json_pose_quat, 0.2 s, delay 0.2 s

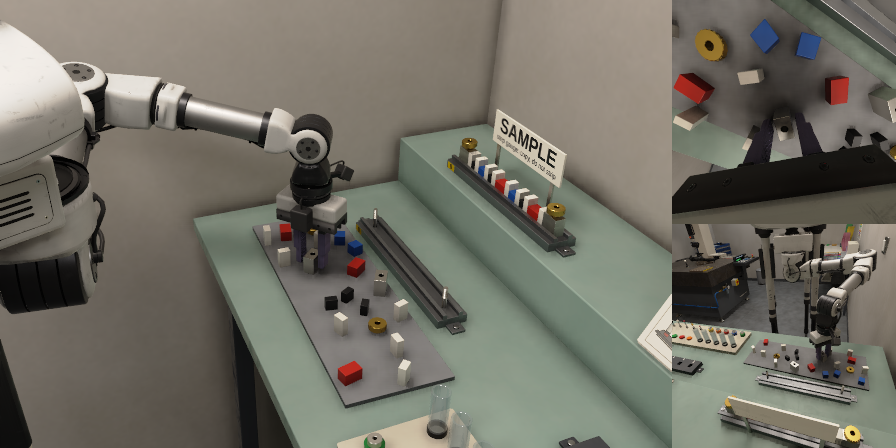R 702 61 33, 0 0 -100, 35 -94 0, 32. Base. Camera 5 -752 751, 58 63 -52, 74 -67 1
{"arm": {"position": [0.702, 0.061, 0.033], "rotation": [0.002, 0.984, 0.177, 0.001], "gripper": 0.032}, "base": [0.000, 0.000, 0.000]}

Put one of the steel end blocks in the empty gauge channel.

{"arm": {"rotation": [-0.001, 0.984, 0.177, 0.005], "gripper": 0.010}}
